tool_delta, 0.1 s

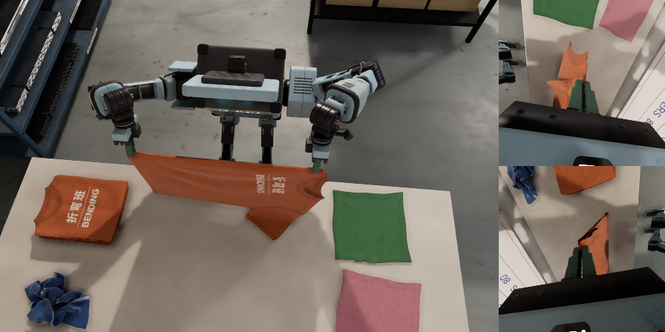R -436 1174 661, -4 94 -34, 10 34 93, 5. L 189 1173 589, -4 94 -34, -10 -34 -93, 4. Base. Camera 2418, -2 89 46, 100 3 0

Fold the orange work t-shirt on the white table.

R500493479500500500502 L500507479500500500496 B500500500
